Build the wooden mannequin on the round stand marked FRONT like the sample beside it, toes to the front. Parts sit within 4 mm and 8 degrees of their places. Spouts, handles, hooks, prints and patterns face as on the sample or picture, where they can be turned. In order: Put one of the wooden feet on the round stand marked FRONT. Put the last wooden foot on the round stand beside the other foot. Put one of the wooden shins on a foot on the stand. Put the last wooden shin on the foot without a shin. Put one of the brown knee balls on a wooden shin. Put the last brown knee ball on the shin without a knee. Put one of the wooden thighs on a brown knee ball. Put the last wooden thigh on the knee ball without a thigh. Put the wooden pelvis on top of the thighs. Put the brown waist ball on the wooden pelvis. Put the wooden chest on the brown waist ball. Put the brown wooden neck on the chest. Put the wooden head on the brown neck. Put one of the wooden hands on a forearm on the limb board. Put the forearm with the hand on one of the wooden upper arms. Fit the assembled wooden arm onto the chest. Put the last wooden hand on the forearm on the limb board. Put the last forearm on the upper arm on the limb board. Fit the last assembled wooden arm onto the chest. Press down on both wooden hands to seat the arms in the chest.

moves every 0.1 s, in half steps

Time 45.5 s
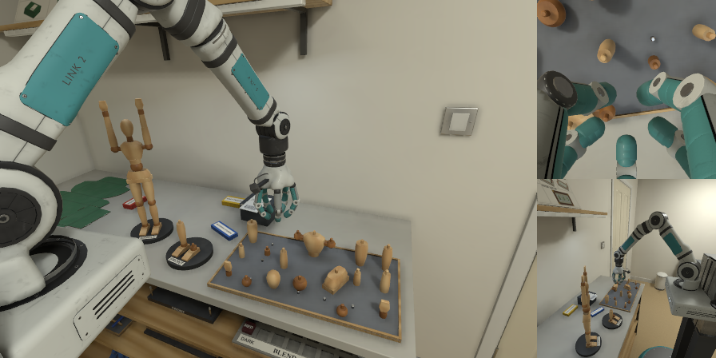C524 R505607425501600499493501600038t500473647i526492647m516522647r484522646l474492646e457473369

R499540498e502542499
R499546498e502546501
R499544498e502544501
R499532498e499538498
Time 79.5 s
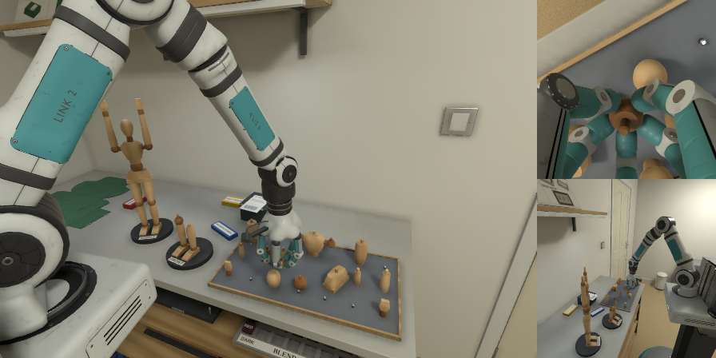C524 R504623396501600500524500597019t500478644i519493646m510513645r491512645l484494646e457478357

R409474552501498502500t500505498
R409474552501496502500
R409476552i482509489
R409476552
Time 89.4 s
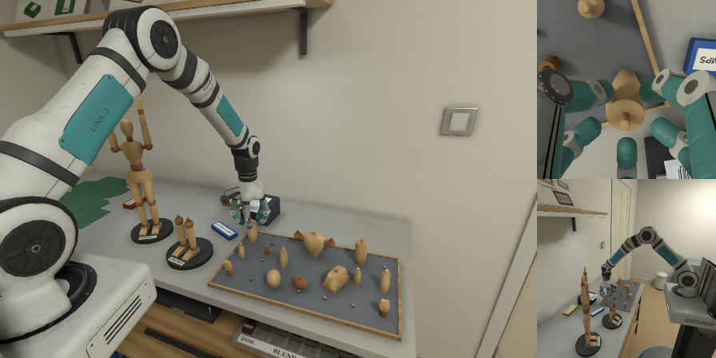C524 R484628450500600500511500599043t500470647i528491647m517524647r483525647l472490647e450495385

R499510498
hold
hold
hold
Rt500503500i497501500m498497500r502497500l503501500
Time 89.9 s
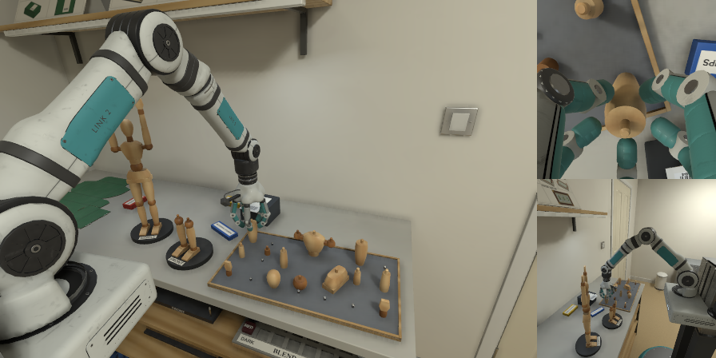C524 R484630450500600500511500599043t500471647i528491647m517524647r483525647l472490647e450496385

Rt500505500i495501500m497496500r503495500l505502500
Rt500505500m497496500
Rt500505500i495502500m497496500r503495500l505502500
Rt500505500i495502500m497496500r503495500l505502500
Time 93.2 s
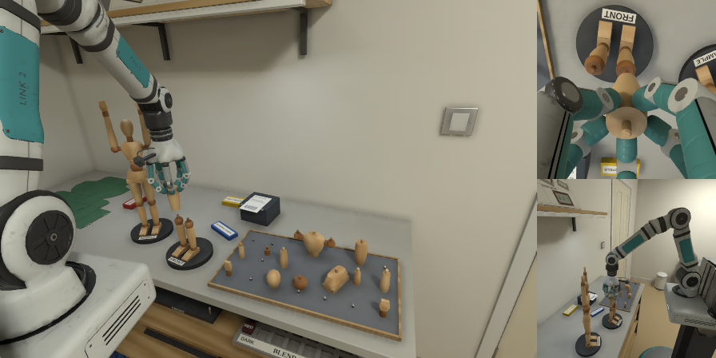C524 R428591440500600500473500596027t500479646i521493646m512517646r488517646l479493646e421469357

R501522498499500498500r511482489l519508489
R501518498
R501514498
R503510497
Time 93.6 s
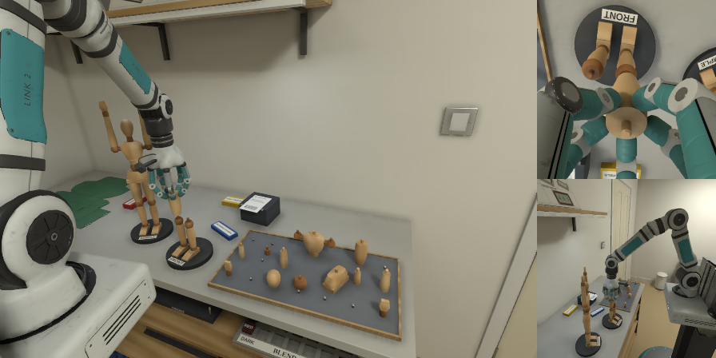C524 R428595440501600499473501596027t500479646i520493646m512518646r487517646l479493646e421470360

R503508497
R501506498
R501506498
R501508496
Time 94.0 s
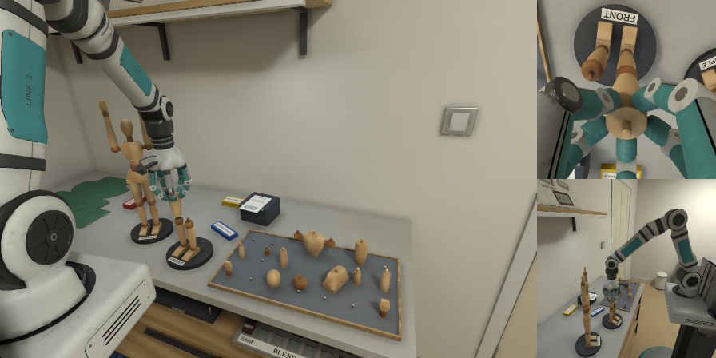C524 R428596440501600500473500596027t500479646i520493646m512518646r487517646l479493646e421470361

Ri482508490m489482489
hold
hold
R501512496t500517490i478509486m486479485r514479485l523509485
R503518495t500518490i477509485m486478484r514478484l524509484
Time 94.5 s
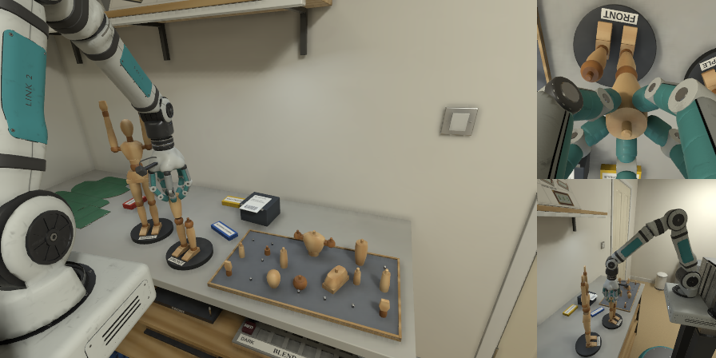C524 R428597440501600500473500596027t500479646i520493646m512518646r487518646l480493646e421470361

R502522493
R502524493i477509486l524509485
R502520493500500500500
Ri476508485m485479484r515478484l524508485
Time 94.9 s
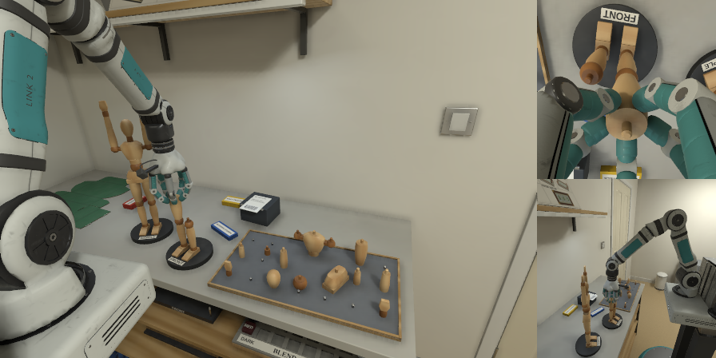C524 R428598440501600501473500596026t500479646i520493645m512517646r488517646l480493646e421471362

R500516494
hold
R501514496
R501504496
R501496498
R501494498
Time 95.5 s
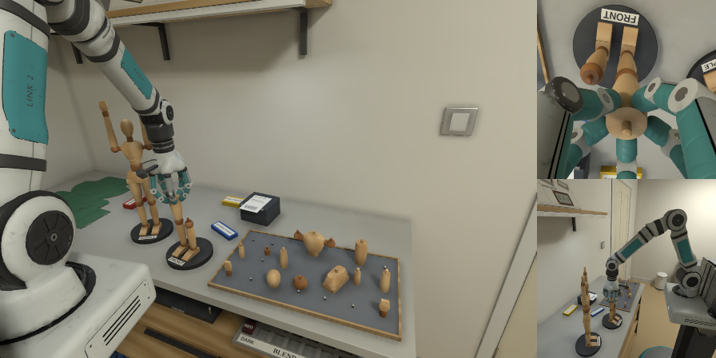C524 R428598440501600500473500596026t500479646i520493645m512517646r488517646l480493646e421471361

hold
hold
Rt500509495i487504493m492489493r508489493l513505493
R501496498t500500499i499500500m500499500r500499500l501500500
Rt500499500i501500500m500501500r500501500l499500500
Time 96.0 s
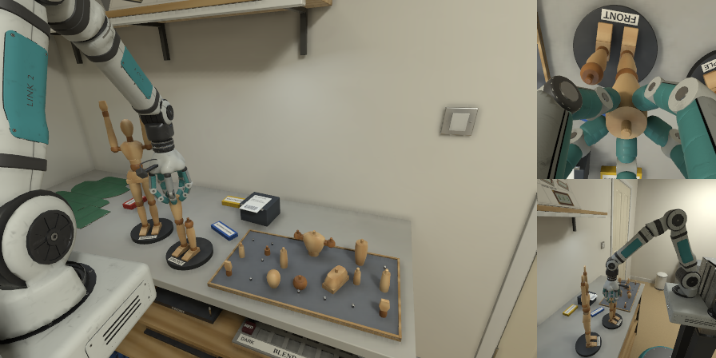C524 R428598440501600500473500596029t500478646i521492646m513518646r487518646l479492646e421471361

hold
Rt500499500i500500499m500500499r500500499l500500499
Ri501500499m500500499r500500499l500500499
Rt500496499i504499499m503503499r497503499l496499499
Rt500495500i506498500m504505500r496505500l495499500
Ri505499501m504504501l495499501
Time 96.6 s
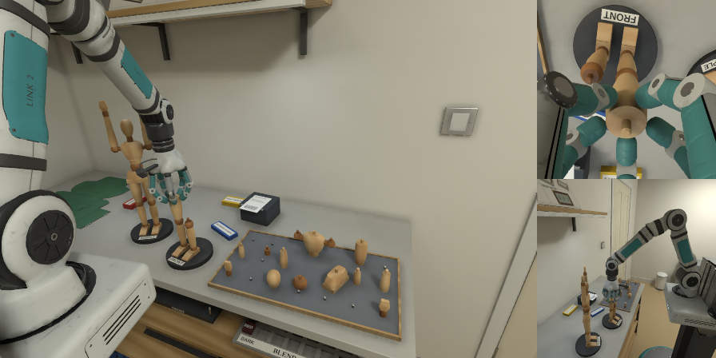C524 R428598440501600500473500596036t500474646i525492645m515521645r485521646l475491645e421471361

Ri502499501m502502501r498502501
hold
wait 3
R503498497
hold
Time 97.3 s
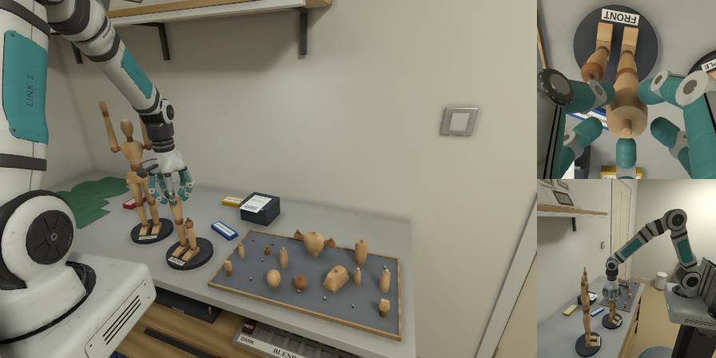C524 R428598440501600500473500596042t500471646i527491646m517523646r483523647l472491647e421471361

hold
hold
R501478498t500499500i501500500m501501500r500501500l499500500
R507458496
R527450492500502500500
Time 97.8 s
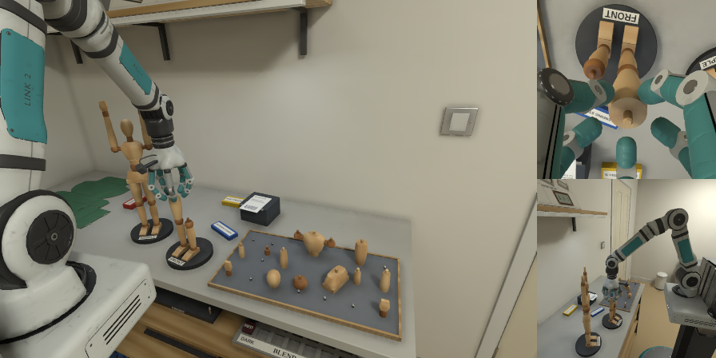C524 R428594440501600500473500596043t500471646i528491646m518524646r483524647l472491647e421469359

R553458487500504500500
R581478484500508500500
R601502482500510500500
R611520480500510500500
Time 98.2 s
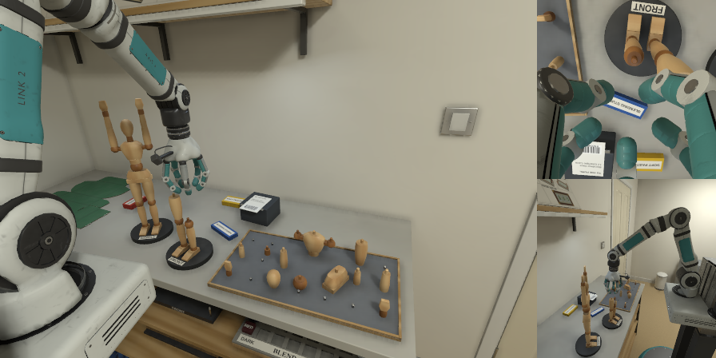C524 R444589437500600500478500598044t500471646i528491646m518524646r483524647l472491647e425468356

R611526480500512500500
R610526478500512500500
R610526478500514500500
R610526478501514498500
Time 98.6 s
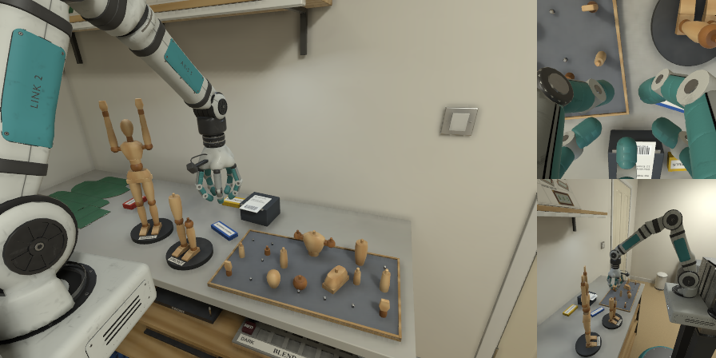C524 R467595433499600500487500599044t500471646i528491646m518524646r483524647l472491647e434471359

R609526480501514498500
R609526480499514498500
R609526480500516500500
R608528478500516500500
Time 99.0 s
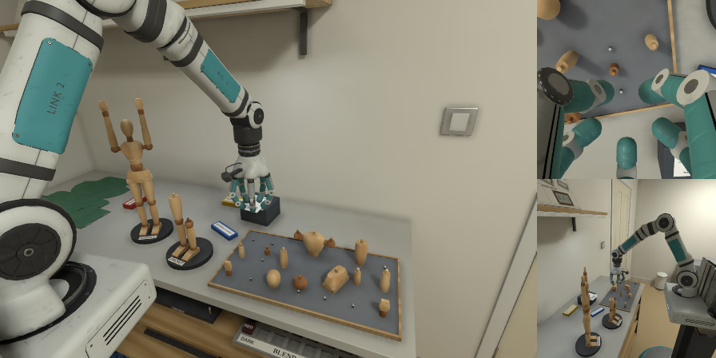C524 R491601430499600500498500600044t500471646i528491646m518524646r483524647l472491647e445476363

R608526478499514498500
R609526480501514498500
R609526480501516498500
R608526478499516498500
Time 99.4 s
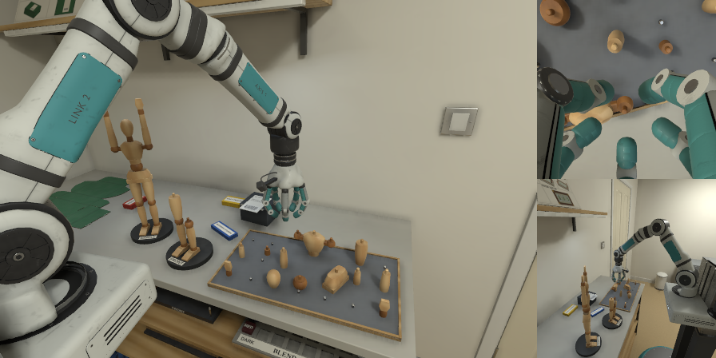C524 R511606426499600500507500600044t500471646i528491646m518524646r483524647l472491647e458484366

R608526478499514498500
R609526480502512499500
R607526481502512499500
R607526481499512498500
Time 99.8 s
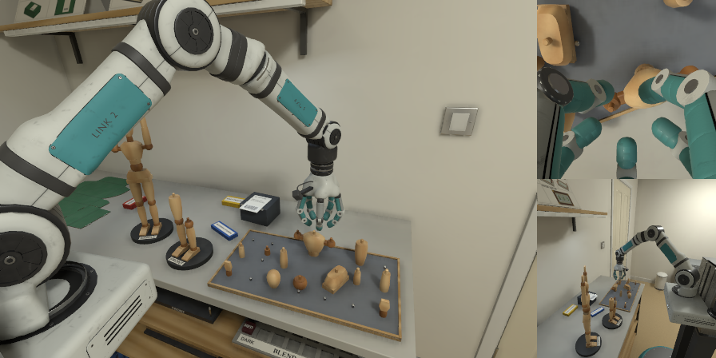C524 R538613422499600500519500598044t500471646i528491646m518524646r483524647l472491647e472495367

R606526479499512498500
R600524480499510498500
R591522483501508498500
R567516487
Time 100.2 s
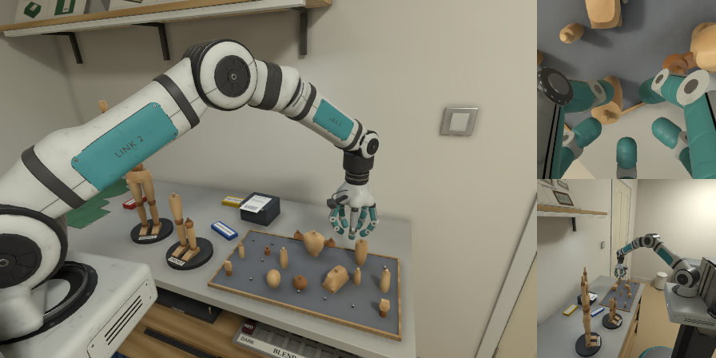C524 R560619418499600500526500597044t500471646i528491646m518524646r483524647l472491647e484510367

R543510490
R519502495
R506498498
R498498499500500500500
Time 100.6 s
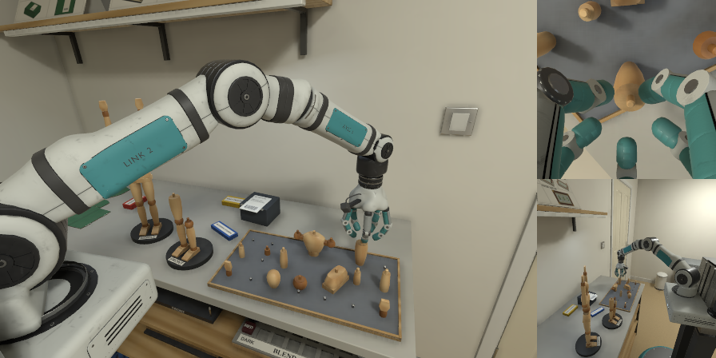C524 R566620417500600500526500596044t500471646i528491646m518524646r483524647l472491647e487516367

hold
R498498499
R498498501
R496508501
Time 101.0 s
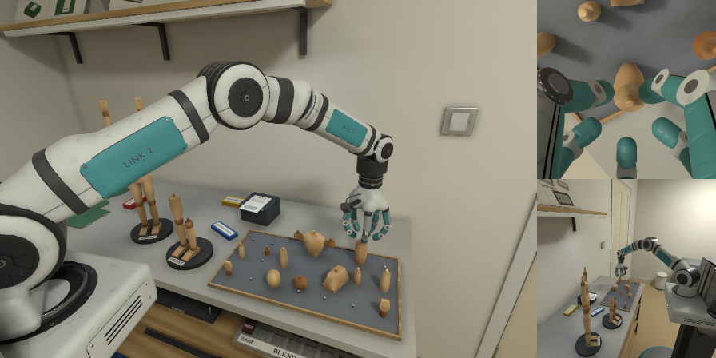C524 R566621417500600500527500596044t500471646i528491646m518524646r483524647l472491647e487516367

R495522504
R497532503
R498532501
R498528499
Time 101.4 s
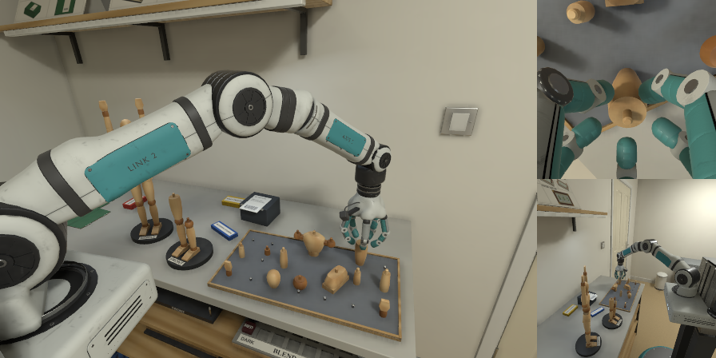C524 R566627418500600500526500596044t500471646i528491646m518524646r483524647l472491647e488520368

R498518499
R498508499
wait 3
R498498499
R496498499
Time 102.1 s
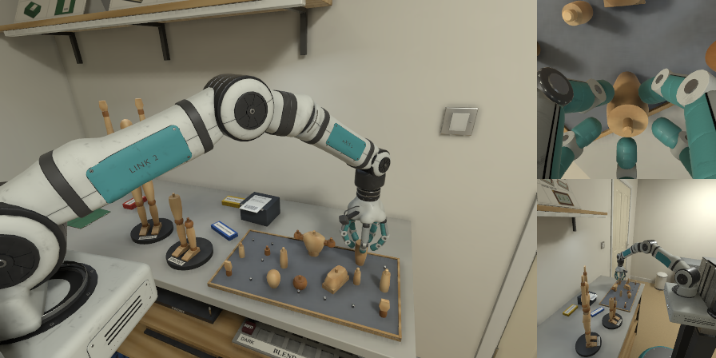C524 R566630418500600500527500596044t500471646i528491646m518524646r483524647l472491647e489521369

R494498500
R494496500
hold
hold
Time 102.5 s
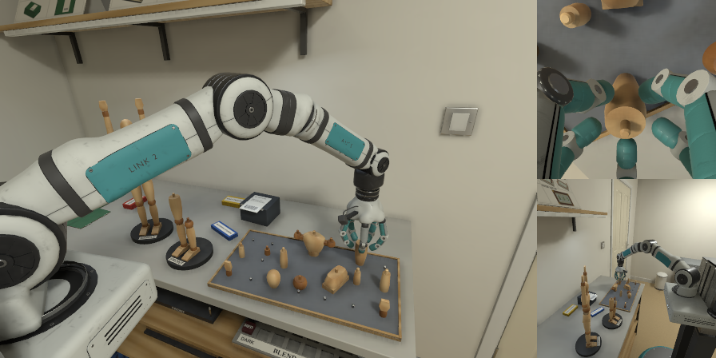C524 R565630418500600500527500596044t500471646i528491646m518524646r483524647l472491647e488520369

hold
Rt500502500i498501500m498498500r502497500l503501500
Rt500504500i496502500m497496500r503496500l505502500
Rr503496500
Rt500504500i496501500m497496500r503496500l505502500
Rt500504500i496501500m497496500r503496500l505501500
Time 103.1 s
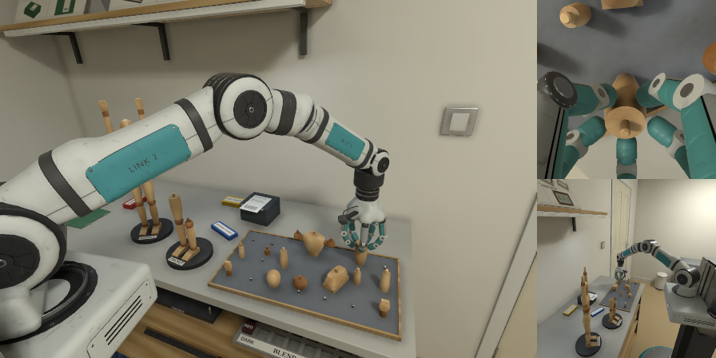C524 R565630418500600500527500596035t500475646i524492646m515521647r486520647l476493647e488521369

Ri496501500m497496500r503496500l505501500
Rt500504500i496501500m497496500r503495500l505502500
Rt500501500i499500499m499499499r501498499l502501499
Rt500506497i491503495m495492495r506491494l510503494
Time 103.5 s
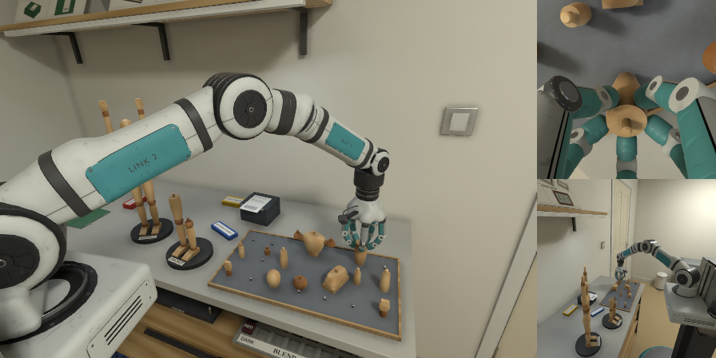C524 R565629418500600500527500596030t500477647i523493647m513518647r487518648l479493648e488520369

Rt500511494i484505491m490486491r511485490l517506490
Rt500515492i479507488m487483488r513482487l521507487
Rl520507488
R498488499i481506489r512483488
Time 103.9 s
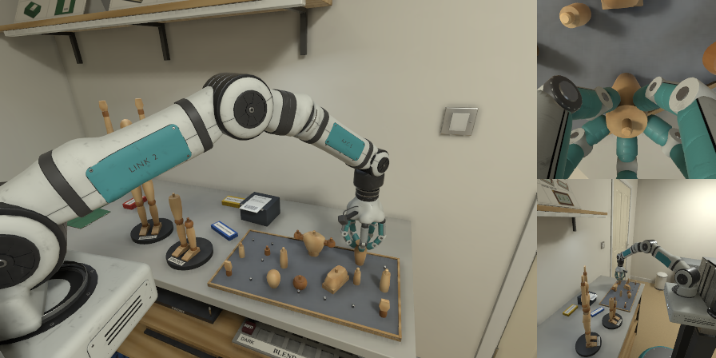C524 R565630418500600500527500596027t500478646i521493646m513517646r488517646l480493646e488521369

R498472499t500513493
R486454494t500509496i487504494m492489494r508488493l514505493
R466438489
R439438482m491489493
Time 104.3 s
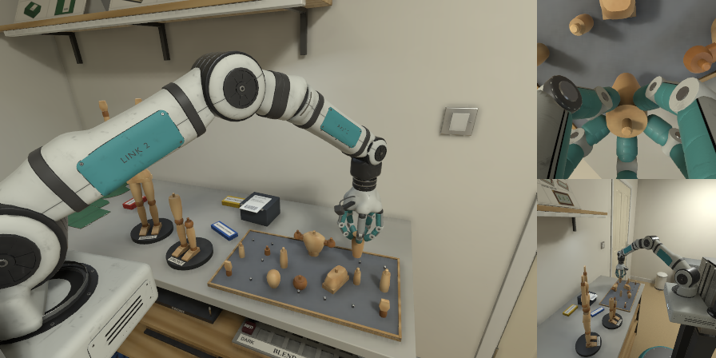C524 R561620416500600501527499596027t500478646i522493646m513517646r488517646l480493646e485512367

R414448474t500509495i486504493
R401462472500498500500
R397470473t500511494i484505491m490487491r509486491l516506491
R392474478498498501500t500512494i482505490m489486490r510485490l518506490
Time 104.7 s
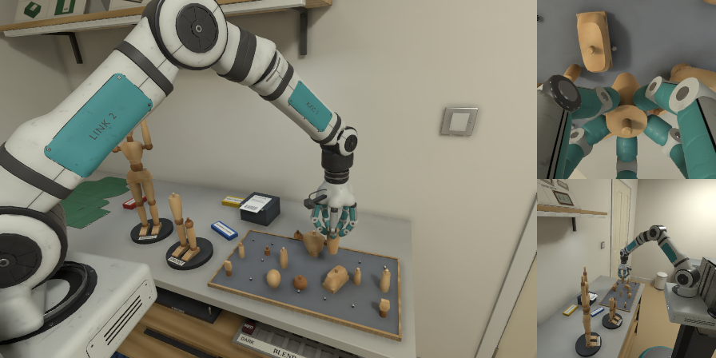C524 R540612411501600501526499597027t500478646i521493646m513517646r488517646l480493646e473493362

R391474489t500514493i480506489m488484489r512483488l520507488
R392474499499498502500
R393474511501498502500r512483489
R395476519501498502500
